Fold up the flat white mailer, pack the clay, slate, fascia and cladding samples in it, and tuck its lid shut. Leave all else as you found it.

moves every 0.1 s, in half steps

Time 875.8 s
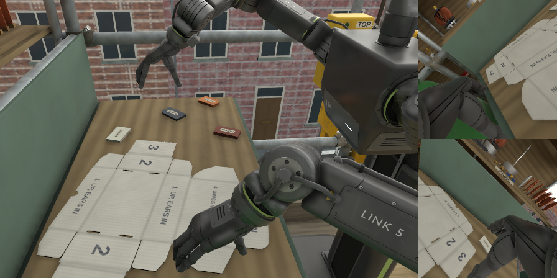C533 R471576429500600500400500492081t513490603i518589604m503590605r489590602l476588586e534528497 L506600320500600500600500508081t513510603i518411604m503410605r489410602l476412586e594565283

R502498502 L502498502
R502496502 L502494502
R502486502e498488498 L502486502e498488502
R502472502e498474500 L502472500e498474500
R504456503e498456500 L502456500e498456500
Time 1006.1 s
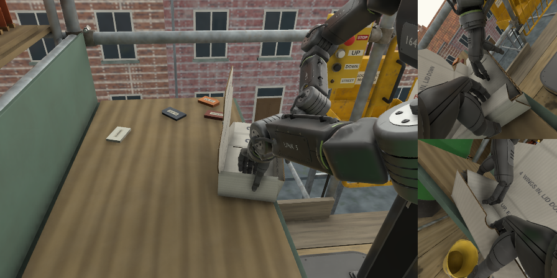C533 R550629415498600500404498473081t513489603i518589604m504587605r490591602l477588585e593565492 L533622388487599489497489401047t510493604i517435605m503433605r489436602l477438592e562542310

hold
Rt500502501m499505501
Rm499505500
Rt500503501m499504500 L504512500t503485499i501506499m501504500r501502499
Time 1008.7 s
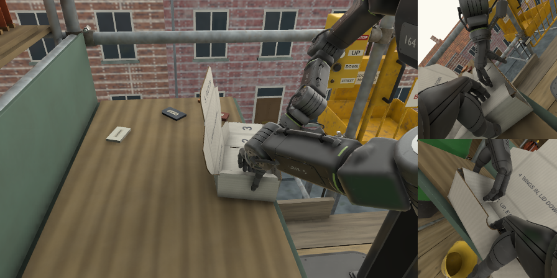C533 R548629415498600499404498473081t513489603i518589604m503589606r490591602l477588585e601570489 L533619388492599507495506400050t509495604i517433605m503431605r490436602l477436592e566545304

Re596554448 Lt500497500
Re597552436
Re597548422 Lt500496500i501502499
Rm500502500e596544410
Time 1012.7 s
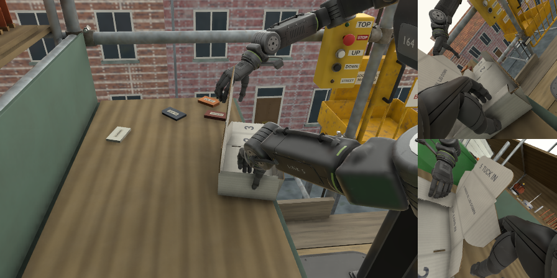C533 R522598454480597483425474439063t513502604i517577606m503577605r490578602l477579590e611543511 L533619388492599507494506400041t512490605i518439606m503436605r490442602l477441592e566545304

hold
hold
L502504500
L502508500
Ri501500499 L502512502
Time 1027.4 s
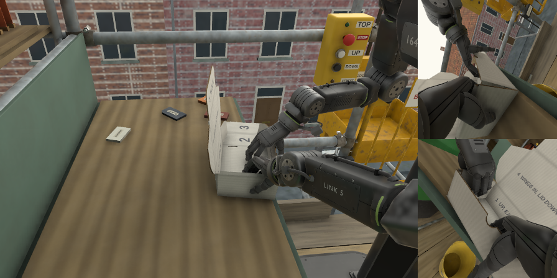C533 R547629417496600499404496471081t512489603i518589604m503586606r490590602l476587587e636584459 L533625385454588510494508400012t510475604i517450606m504450604r490450602l478451592e580558297

Rm499500501 L492528492t501492498i500509497
L492532494500498506500t502493498i500509497m500503499r501501500
Rm498500501 L492534492i500508497l500501500
Rm498500501 L492534492
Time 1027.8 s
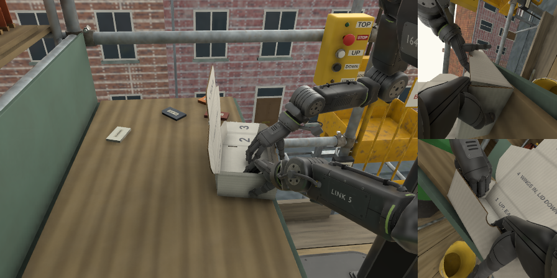C533 R547629418496600499404496471081t512489603i517589604m503588606r490590602l476587587e636584459 L532627385446583510495508400013t508475604i518450606m504450603r490450602l477451592e584562298

Rm498501501 L494530492t505491498m500501501r499500500
hold
Li500508498l500502499
Rm498501501
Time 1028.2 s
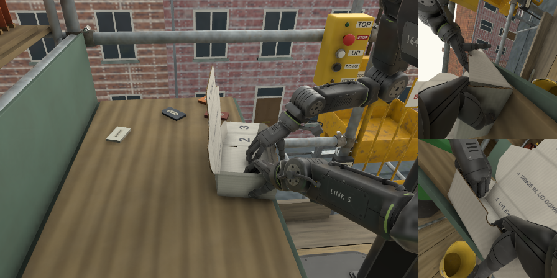C533 R547629418496600499404496471081t512489603i517589604m503588606r490590602l476587587e636584459 L532627385446584509495508400014t508476604i517450605m504449605r489449602l477451592e583561298

Lt505491498
Ll500501500
R500502502t500505501i500495501m500495500r500494500l501496502 L494524492
R508480500t500511501i500489501m500490500r500489500 L496516494
R512448498t500508501i500493501m500488500r500489500l500496502 L498510496
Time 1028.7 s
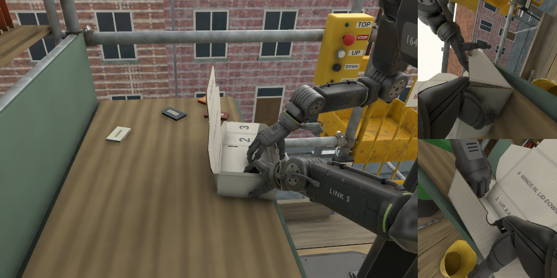C533 R548629418498600500404498471077t512494604i517583605m503585605r490584602l477583589e637584459 L532627385447584509495507400014t509476604i518450606m504449605r489449602l476452592e583561298

R512412496t500506500i500495500m500495500r500496500l500496502 L500502498500500500500
R510392502t500501500i501500500r500497500 L504500500500498500500
R506386510500498498500t500508501i500495500m500499500r500499500 L506500498500490500500
R495402536500492500500t500502500i500498500 L508502496502484502500
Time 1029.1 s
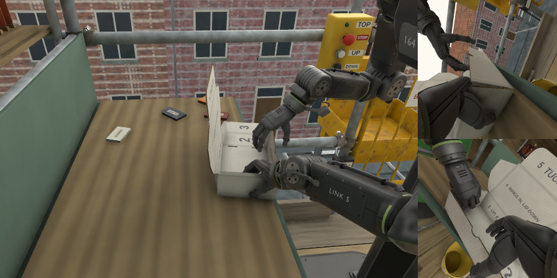C533 R549614418500600500404499471066t512501605i518578605m503580605r490578602l477579590e636584460 L533627385447585508496507400014t509476604i518450606m504449605r489449602l477452592e584562298

R481430571498484504500t500506500i500498500 L510502494502480502500
R470458605498476508500t501512500i500495501m500497500 L512502494500478502500
R461474624496472508500t500498500i500501500m500499500 L512502494500478500500
R457482632496472510500e481438621 L510504494500480500500
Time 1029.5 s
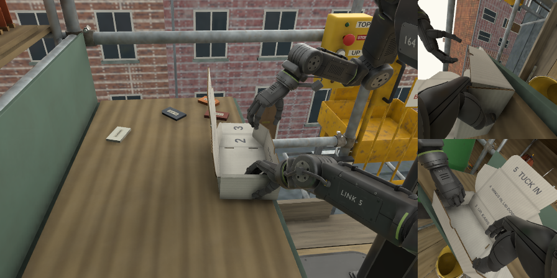C533 R545604432497600498408496460054t513509605i518574606m503576605r490578602l477579590e632579475 L534627384446584502508508401015t509477604i518450606m504449605r489449602l477452592e592568298

R454484634496472510500i500503499e481432611 L506508496
R449488630496472510500e478434597 L504514496
R441492626496474510500e467438581 L504518496i499506498
R427502609496480508500 L502518496
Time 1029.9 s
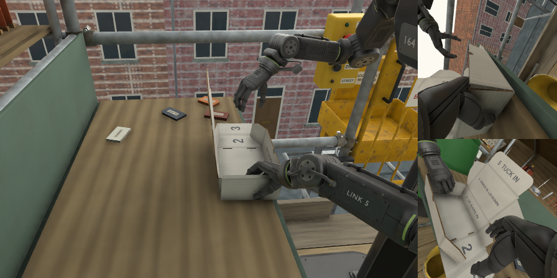C533 R536603454493600495416491446062t512502605i518577605m503577605r490578602l477579590e628568492 L534627384446584500513508401014t508477604i518451606m504450605r489449602l476451592e595571299

R412512586498488506500
R405524560 L502516496
R406528540500498502500
R427524523
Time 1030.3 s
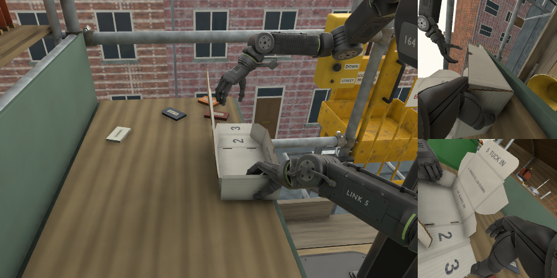C533 R521606466491599493420488441063t512502605i518577605m503577605r490578602l477579590e615565496 L535628384446584500513508401014t508477604i517451605m504450605r489449602l476451592e595571299

R458514510
hold
hold
hold
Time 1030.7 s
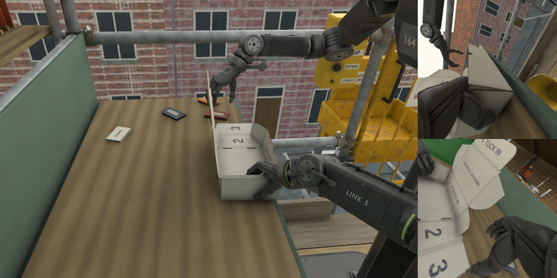C533 R515608468490599493420488441063t512502605i518577605m503577605r490578602l477579590e610566495 L535628384447585499513508401014t508477604i517451605m504450605r489449602l476451592e595571299

hold
R500500498
R498504498
R488528502500506500500
R478554501500510500500
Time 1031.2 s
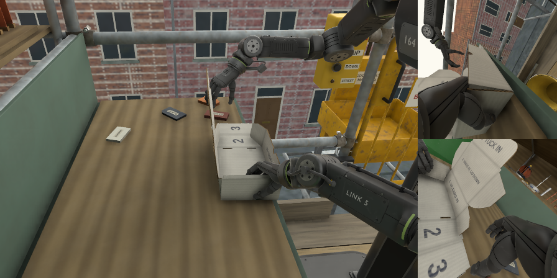C533 R515609468490599493420488442063t512502605i518577605m503577605r490578602l477579590e610567495 L535628384447585499513508401014t508477604i517451605m504450605r489449602l476451592e595571299

R479566487500512500500
R485558469500510500500
R498544452
R506528442
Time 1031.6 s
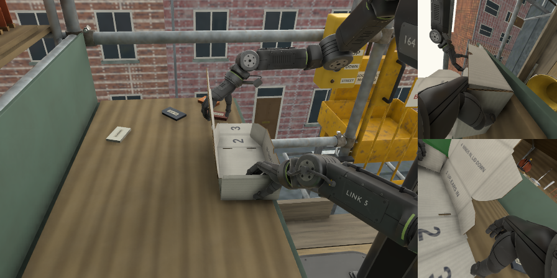C533 R512619464490599493416488447063t512502605i518577605m503577605r490578602l477579590e607571489 L535628384447585500513508401014t508477604i517451605m504450605r489449602l476451592e595571299

R518516445
R530510449
R542502464
R549498472
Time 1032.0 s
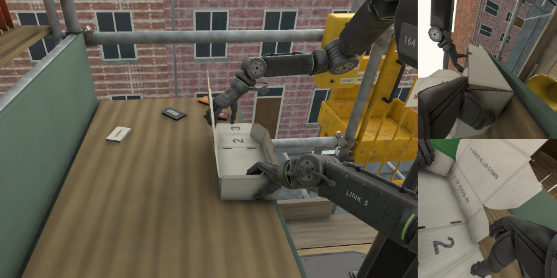C533 R517621456490599493416488447063t512502605i518577605m503577605r490578602l477579590e611574486 L535628384447585500513508401014t508477604i517451605m504450605r489449602l476451592e595571299

R557494472
R560496464500500500500e556508490
R556502452
R547508440
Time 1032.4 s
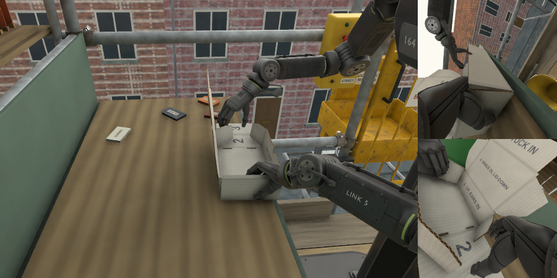C533 R526621450490599493416488447063t512502605i517578605m503577605r490578602l477579590e620575485 L535628384447585499513508401014t508477604i517451605m504450605r489449602l476451592e595571299

R531512431
R513512424i501499501
R495510424
R479506429
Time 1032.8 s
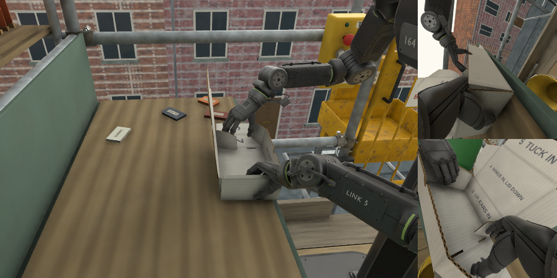C533 R528623438490599493416488447062t512502605i518576606m503577605r490578602l477579590e622579479 L535628384447585499513508401014t508477604i517451605m504450605r489449602l476451592e594571299

R470504441
R470502455
R479502473
Rm500502500
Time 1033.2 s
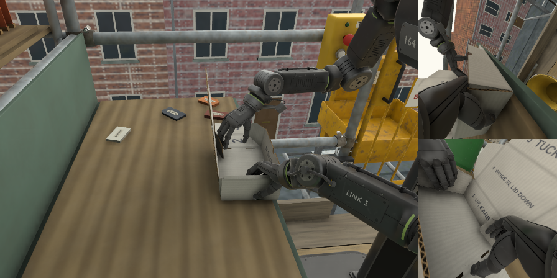C533 R524623432490599493416488447062t512502605i518577606m503576605r490577602l477579590e617582473 L535628384447585499513508401014t508477604i517451605m504450605r489449602l476451592e595571299

hold
hold
hold
R502496498
R514482501
